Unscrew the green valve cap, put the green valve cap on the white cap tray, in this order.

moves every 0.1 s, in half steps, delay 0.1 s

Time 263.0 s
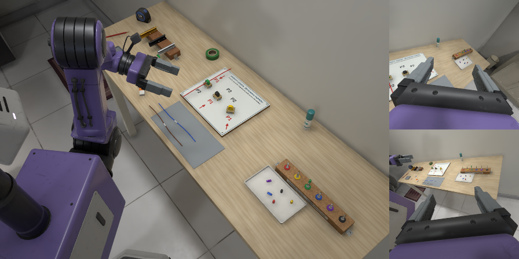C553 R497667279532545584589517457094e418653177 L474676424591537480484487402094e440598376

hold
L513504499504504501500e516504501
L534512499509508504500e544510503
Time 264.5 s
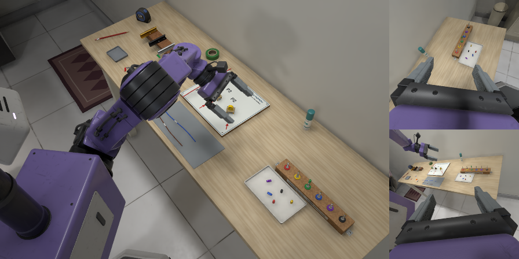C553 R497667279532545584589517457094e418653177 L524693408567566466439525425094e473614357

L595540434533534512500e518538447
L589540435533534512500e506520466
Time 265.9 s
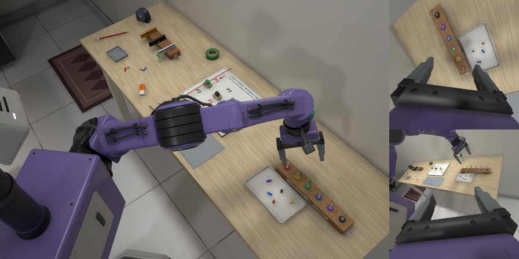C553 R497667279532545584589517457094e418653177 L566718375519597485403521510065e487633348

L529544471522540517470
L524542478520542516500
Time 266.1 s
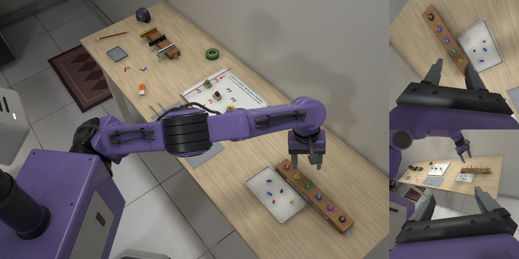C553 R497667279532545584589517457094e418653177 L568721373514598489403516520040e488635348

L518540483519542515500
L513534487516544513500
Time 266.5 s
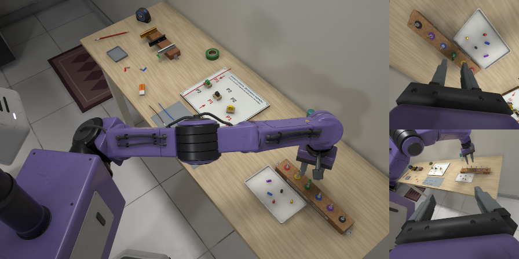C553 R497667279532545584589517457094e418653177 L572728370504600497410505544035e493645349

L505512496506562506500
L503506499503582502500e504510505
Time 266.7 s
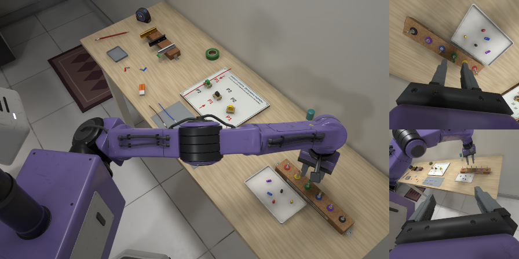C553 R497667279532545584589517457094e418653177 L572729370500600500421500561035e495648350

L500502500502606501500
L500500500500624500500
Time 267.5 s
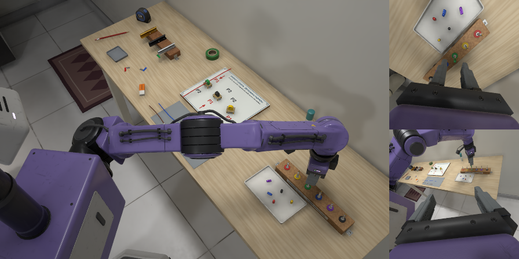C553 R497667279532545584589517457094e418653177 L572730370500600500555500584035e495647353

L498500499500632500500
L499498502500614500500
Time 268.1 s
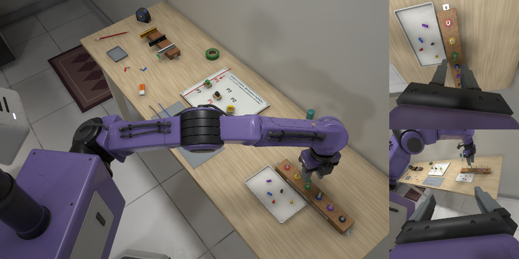C553 R497667279532545584589517457094e418653177 L572730370500600500598500522035e495645356

hold
hold
L499506502500512500494e502506494
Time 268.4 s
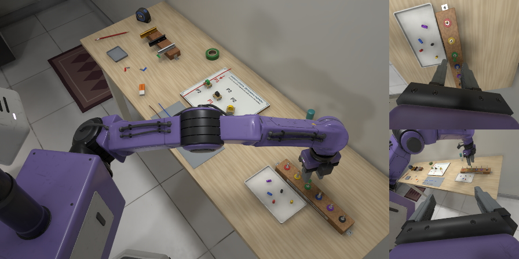C553 R497667279532545584589517457094e418653177 L572730370500600500598500522035e495645356

L501514503500524500488
L501524503500538500500
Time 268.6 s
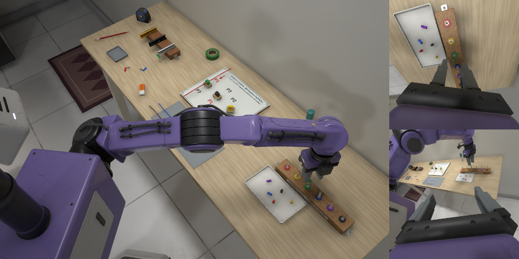C553 R497667279532545584589517457094e418653177 L572731370500600500599500516023e495646355

L502532504500544500500
L502534504500546500500
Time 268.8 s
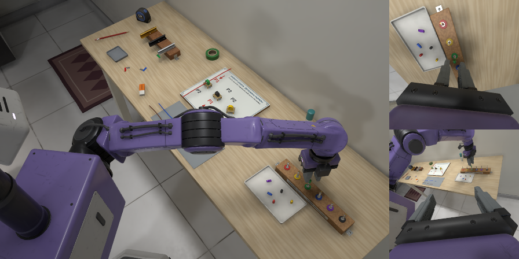C553 R497667279532545584589517457094e418653177 L572732370500600500600500507023e495647356

L502532501500542500496
L500526500501532498500
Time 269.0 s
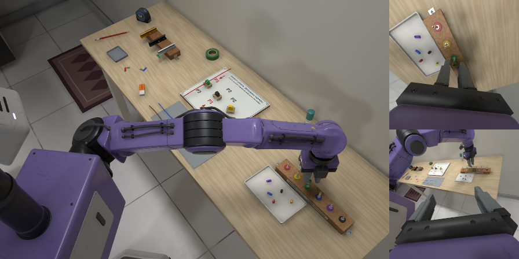C553 R497667280532545584589517457094e418653177 L573736370500600500600500491019e496649357

L500520500501522498500
L500512500500514500500
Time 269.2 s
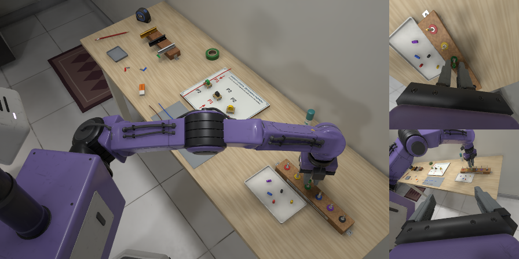C553 R497667279532545584589517457094e418653177 L573738370500600500599500483019e497650357

L500506500500506500482
L500502500500494500500
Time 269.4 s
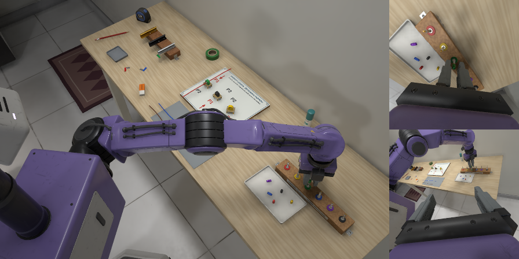C553 R497667279532545584589517457094e418653177 L573738370500600500598500481008e497650357

L500502500500476500500
L500502500500440500500
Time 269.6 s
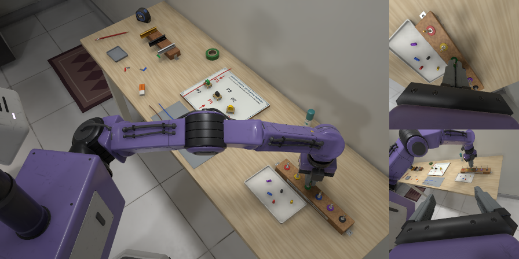C553 R497667279532545584589517457094e418653177 L573738370500600500599500485007e497650357

L500502500500402500500
L500502500500376500500e498510482
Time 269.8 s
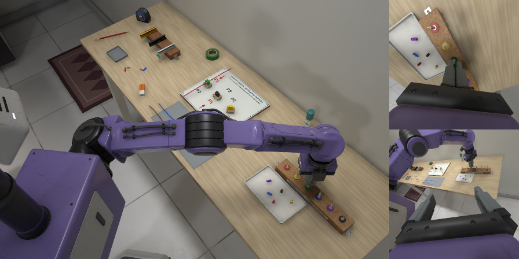C553 R497667279532545584589517457094e418653177 L573738370500600500600500500007e497650357

L500502500500366500500
L500502500500364500500
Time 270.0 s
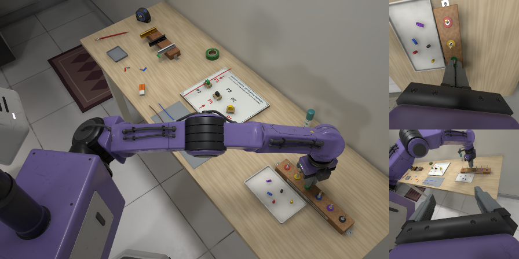C553 R497667279532545584589517457094e418653177 L573738370500600500589500546007e497651355

L500502500500364500500
L500502500498362499500
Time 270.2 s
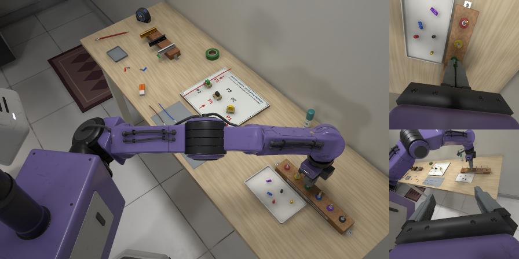C553 R497667279532545584589517457094e418653177 L573738370500600500564500577007e497652354

L500502500498362499500e498508484
L500502500500362500500
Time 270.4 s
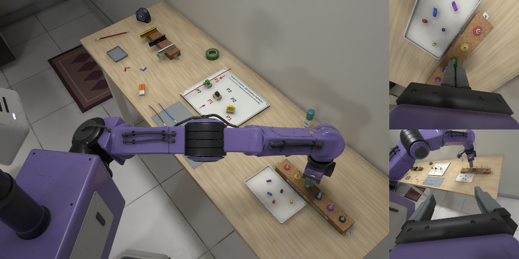C553 R497667279532545584589517457094e418653177 L573738370500600500529500596007e496652353

L500502500500362500500
L500502500500362500500
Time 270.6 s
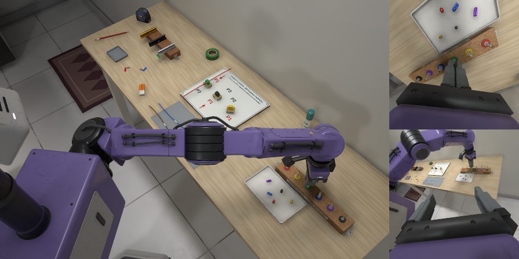C553 R497667279532545584589517457094e418653177 L573738370500600500490500599007e496653352

L500502500500362500500
L500500500500362500500e499508490
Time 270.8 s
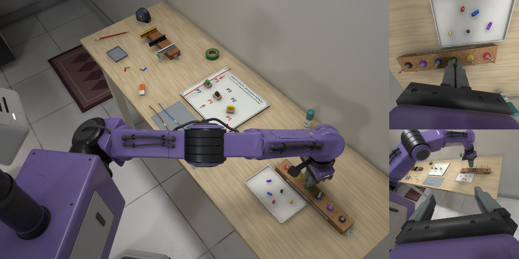C553 R497667279532545584589517457094e418653177 L573738370500600500461500592007e496653352

L500500500500362500500
L500500500498362499500
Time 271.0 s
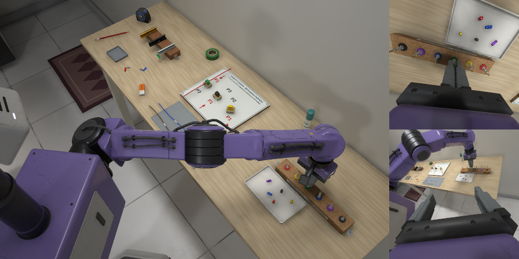C553 R497667279532545584589517457094e418653177 L573738370500600500421500562007e496654351

L500500500498362499500
L500500500500364500500e498508492
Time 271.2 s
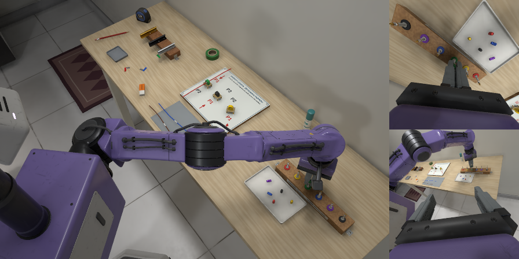C553 R497667279532545584589517457094e418653177 L573738370500600500407500536007e496654351

L499500502500364500500
L499500502500362500500
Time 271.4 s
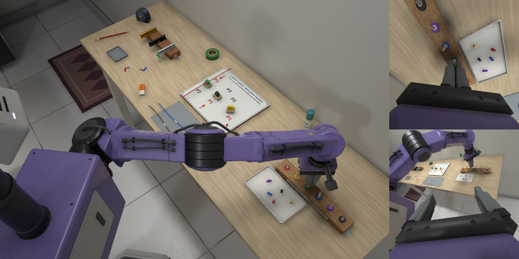C553 R497667280532545584589517457094e418653177 L573738370500600500401500487007e496655350

L499500502500362500500
L499500502500362500500e498508492
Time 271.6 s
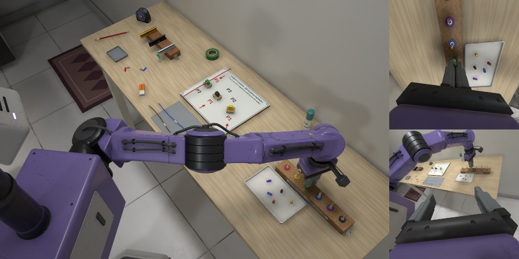C553 R497667279532545584589517457094e418653177 L573738370500600500414500449007e496655349

L499500502500370500500
L500500500500406500500
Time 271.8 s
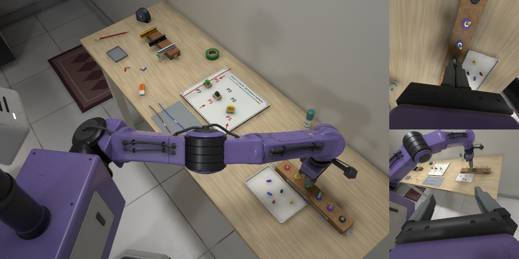C553 R497667279532545584589517457094e418653177 L573738370500600500433500426007e496655349

hold
hold
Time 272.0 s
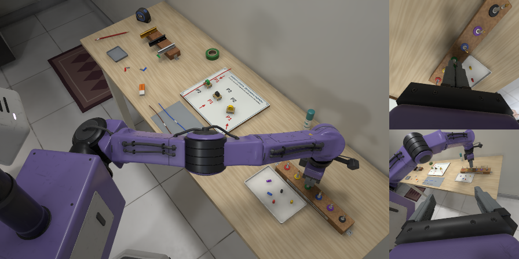C553 R497667279532545584589517457094e418653177 L573738370500600500455500411007e496656349

L500500500500496500500
hold
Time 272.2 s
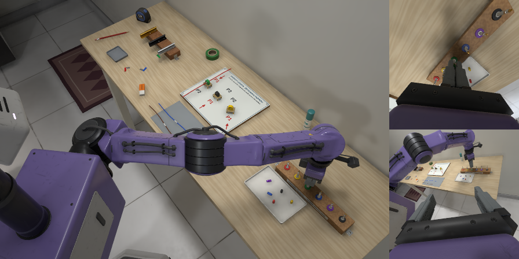C553 R497667279532545584589517457094e418653177 L573738370500600500459500409007e496656349

hold
L499500502500544500510
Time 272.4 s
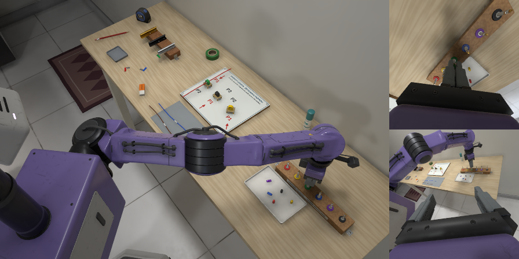C553 R497667279532545584589517457094e418653177 L573738370500600500459500409007e496656349

L499500502500588500500
L499502502500622500500e501498503
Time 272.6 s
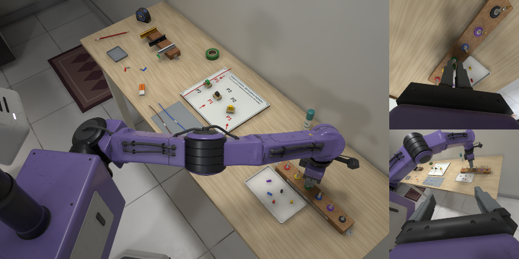C553 R497667279532545584589517457094e418653177 L573738370500600500448500414017e496656349

L500502500500634500500
L501502498500636500500
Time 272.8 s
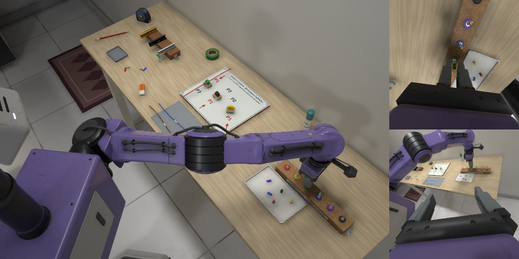C553 R497667279532545584589517457094e418653177 L573738370500600500421500438017e496655349

L501500498500638500500
L500498500500638500500e501496506
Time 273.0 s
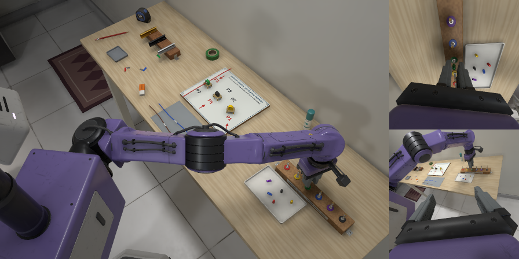C553 R497667279532545584589517457094e418653177 L573739370500600500401500484017e496655350

L500498500500638500500
L499500502500638500500
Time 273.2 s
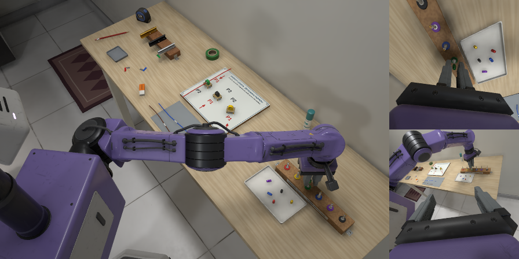C553 R497667279532545584589517457094e418653177 L573739370500600500401500514017e496655350

L500500500500638500500
L500500500500638500500e499496504
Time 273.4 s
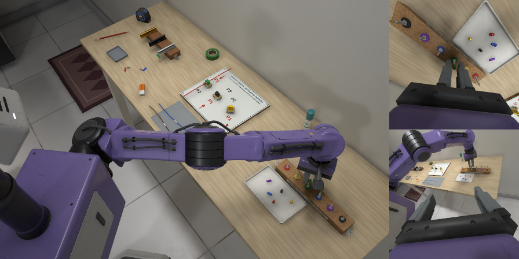C553 R497667279532545584589517457094e418653177 L573739370500600500420500560017e496654351

L500500500500636500500
L500500500500636500500
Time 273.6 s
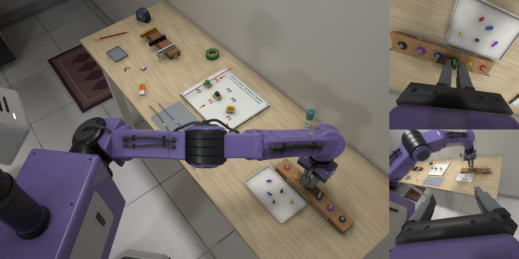C553 R497667279532545584589517457094e418653177 L573739370500600500449500586017e496654352

L500500500500638500500
L500498500501638498500e501492506
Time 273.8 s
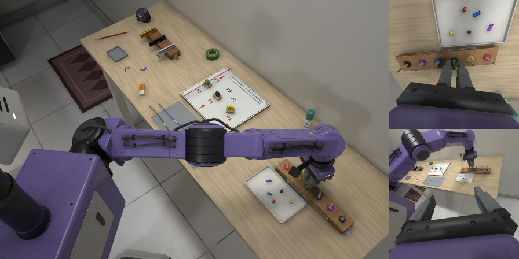C553 R497667279532545584589517457094e418653177 L573739370500600500486500599017e497653353

L500498500500638500500
L500500500500638500500
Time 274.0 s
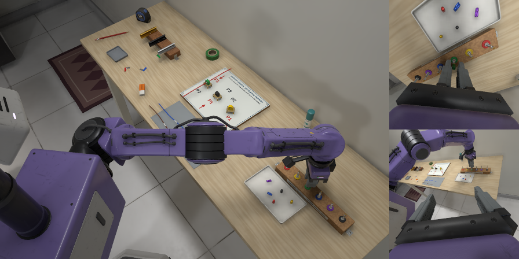C553 R497667280532545584589517457094e418653177 L573738370500600500526500596017e497652353

L500500500500638500500
L499500502500636500500e498494506
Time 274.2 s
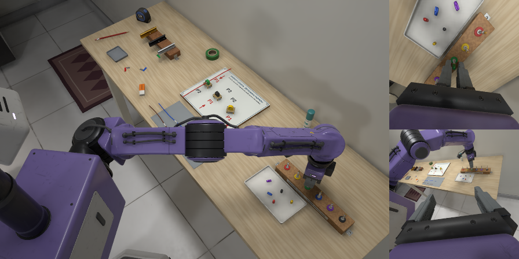C553 R497667279532545584589517457094e418653177 L573739370500600500554500584017e497652354

L500500500500636500500
L498500499500636500500
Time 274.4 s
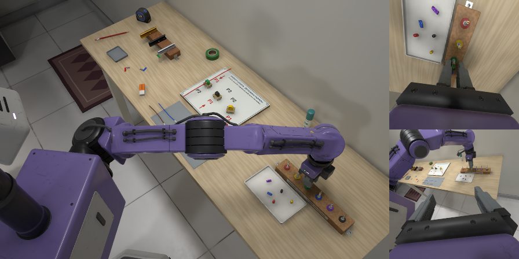C553 R497667280532545584589517457094e418653177 L573739370500600500587500549017e497652355

L500500500501638498500
L499498502501638498500
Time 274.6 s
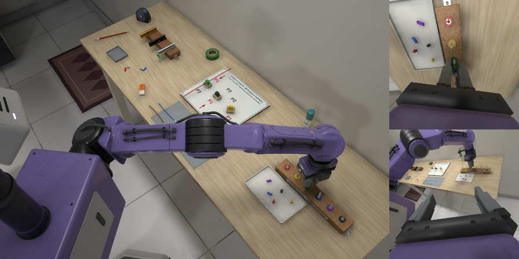C553 R497667279532545584589517457094e418653177 L573739370500600500598500521017e497651355

L500500500501638498500
L500500500500638500500e500494514
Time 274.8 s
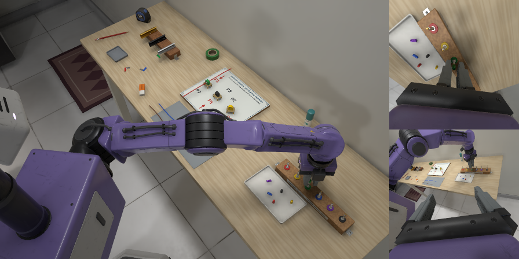C553 R497667279532545584589517457094e418653177 L573739370500600500598500481017e497650357

L500500500500638500500
L500498500500638500500
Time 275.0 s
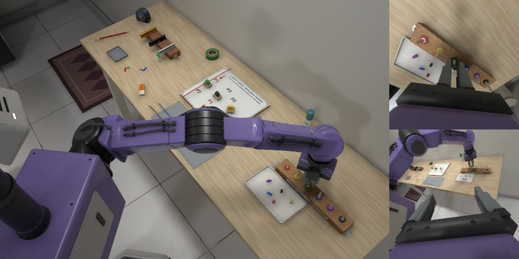C553 R497667279532545584589517457094e418653177 L573739370500600500577500436017e497649359

L500498500500630500500
L500500500500596500500
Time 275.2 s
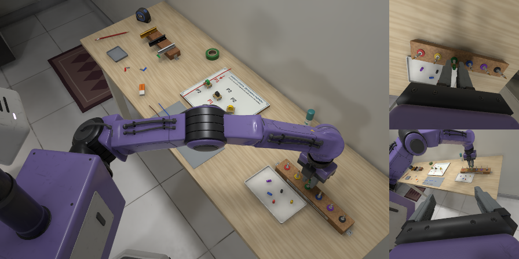C553 R497667279532545584589517457094e418653177 L573739370500600500554500416017e497649360

L500500500500550500483
L500500500500480500500e499502490
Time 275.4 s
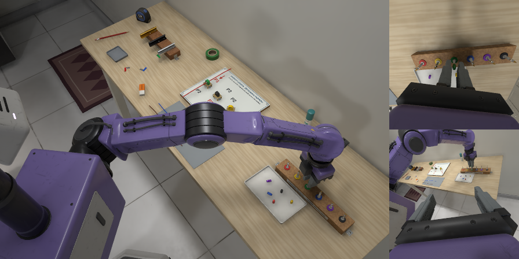C553 R497667279532545584589517457094e418653177 L573739370500600500529500404017e497648361

L500500500500420500500
L500500500500380500500
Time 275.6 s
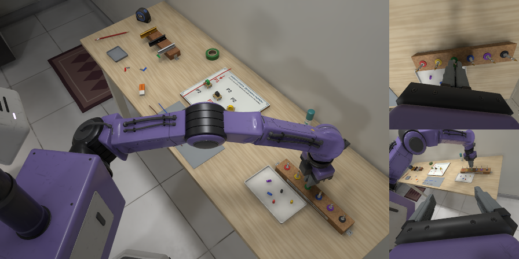C553 R497667279532545584589517457094e418653177 L573739370500600500535500406007e497648361

L500500500500364500500
L500500500500360500500
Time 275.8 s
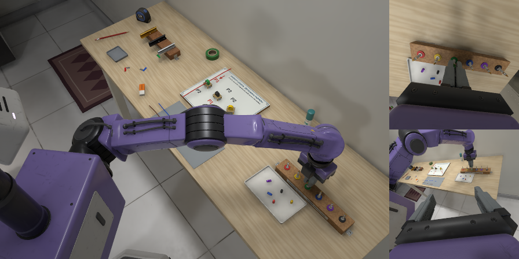C553 R497667279532545584589517457094e418653177 L573739370500600500574500432007e497649359

L500500500500360500500e497508479
L500500500500360500500
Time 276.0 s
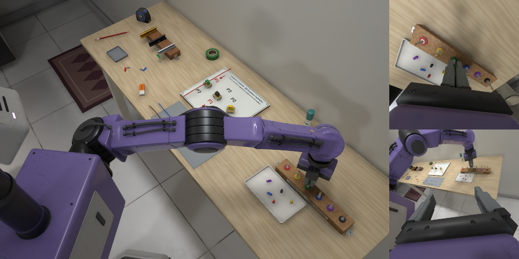C553 R497667279532545584589517457094e418653177 L573739370500600500595500467007e497650358

L500500500500360500500
L500500500500358500500
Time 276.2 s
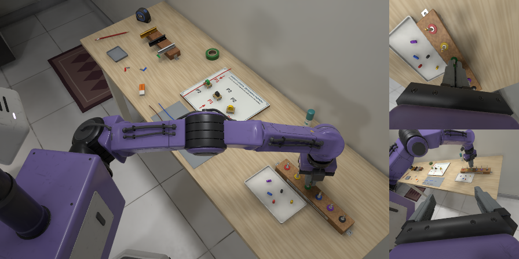C553 R497667279532545584589517457094e418653177 L573739370500600500600500507007e497650356

L500500500500358500500e499510483
L500500500500358500500
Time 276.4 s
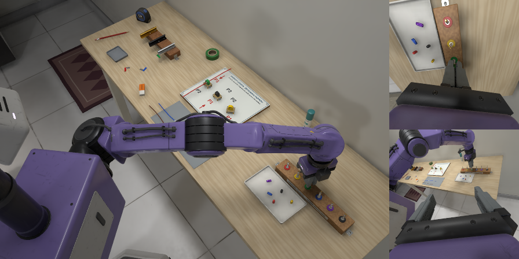C553 R497667279532545584589517457094e418653177 L573739370500600500593500537007e497651356

L500500500500360500500
L500500500500360500500
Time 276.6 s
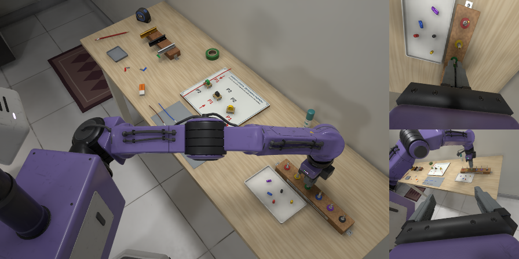C553 R497667279532545584589517457094e418653177 L573738370500600500562500578007e496652354

L500500500500360500500e501510488
L500498500500358500500
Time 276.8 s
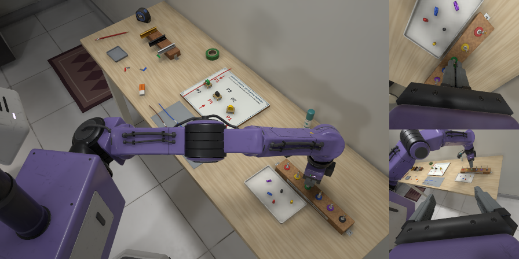C553 R497667279532545584589517457094e418653177 L573738370500600500536500593007e496652353

L500498500500358500500
L500498500500360500500
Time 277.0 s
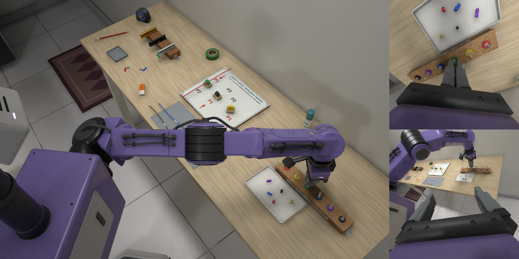C553 R497667279532545584589517457094e418653177 L573738370500600501485499599007e496653352

L500500500498360499500e499508490
L500498500498360499500
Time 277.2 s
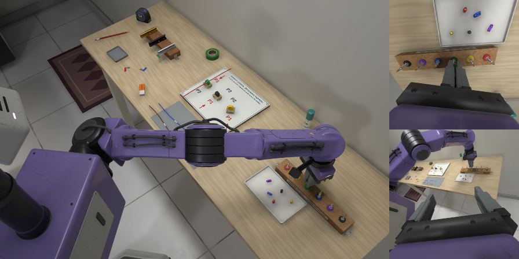C553 R497667279532545584589517457094e418653177 L573738370500600500456500590007e496653352

L500498500500358500500
L500498500500358500500
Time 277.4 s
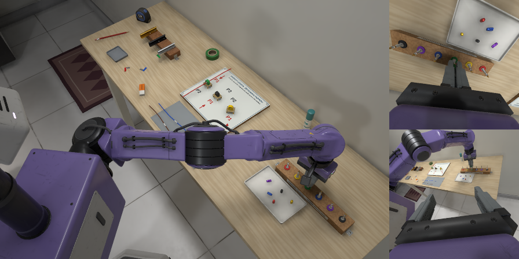C553 R497667279532545584589517457094e418653177 L573738370500600500424500565007e496654351

L500498500500358500500e499510490
L500498500500360500500
